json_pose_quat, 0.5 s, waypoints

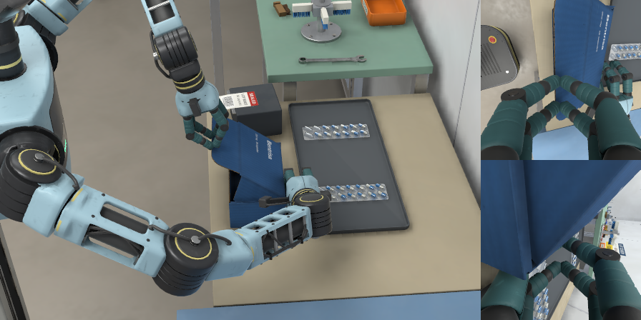R 579 -10 861, 11 90 -42, 5 42 91, 0, tips 18 -4 131, 19 7 131, -19 5 131, -19 -6 130. L 413 31 988, 26 -5 -97, 95 -19 26, 0, tips 19 6 131, 19 -7 131, -19 -7 131, -19 6 131. Base. Camera 227 -1233 1961, 15 76 -63, 98 -21 -3
{"right": {"position": [0.579, -0.010, 0.861], "rotation": [0.032, 0.048, 0.842, 0.536], "gripper": 0.000, "thumb": [0.018, -0.004, 0.131], "index": [0.019, 0.007, 0.131], "middle": [-0.019, 0.005, 0.131], "ring": [-0.019, -0.006, 0.130]}, "left": {"position": [0.413, 0.031, 0.988], "rotation": [0.101, 0.766, 0.629, 0.084], "gripper": 0.000, "thumb": [0.019, 0.006, 0.131], "index": [0.019, -0.007, 0.131], "middle": [-0.019, -0.007, 0.131], "ring": [-0.019, 0.006, 0.131]}, "base": [0.000, 0.000, 0.000]}

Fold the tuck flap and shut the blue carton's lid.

{"right": {"thumb": [0.018, 0.007, 0.125], "index": [0.019, -0.010, 0.122], "middle": [-0.019, -0.011, 0.123], "ring": [-0.019, 0.009, 0.123]}, "left": {"position": [0.415, 0.031, 0.984], "rotation": [0.134, 0.762, 0.625, 0.109], "thumb": [0.019, 0.003, 0.130], "index": [0.019, -0.001, 0.129], "middle": [-0.019, -0.003, 0.129], "ring": [-0.019, 0.002, 0.129]}}
